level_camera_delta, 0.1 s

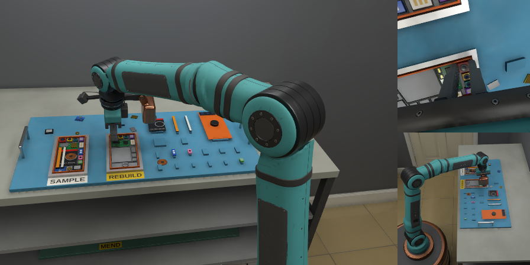R -216 677 971, -3 99 14, -21 -14 97, 18. Camera 710, 4 55 83, 100 -8 0

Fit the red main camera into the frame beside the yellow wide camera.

R500500500500500500502
